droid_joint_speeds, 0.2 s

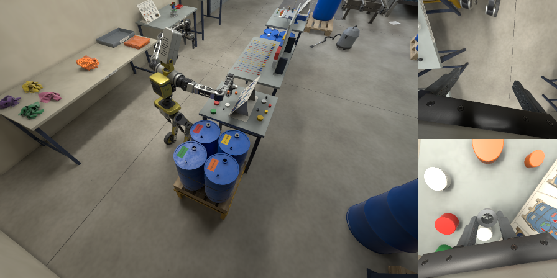R joints 71 70 -71 93 -96 91 -34, 440 -410 81, 0 0 -100, 82 -57 0, 40. L joints 122 28 -88 69 -68 115 -133, 470 168 386, 0 0 -100, 0 100 0, 110. Torso joints 415. Base. Camera -787 -1225 1257, 45 40 -80, 67 -74 1

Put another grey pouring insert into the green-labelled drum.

[0.00, 0.01, 0.00, 0.01, 0.00, 0.00, 0.00, 0.76, 0.01, 0.01, 0.00, 0.02, 0.00, 0.00, 0.01, 0.00, 0.000, -0.102, 0.000, 0.09]
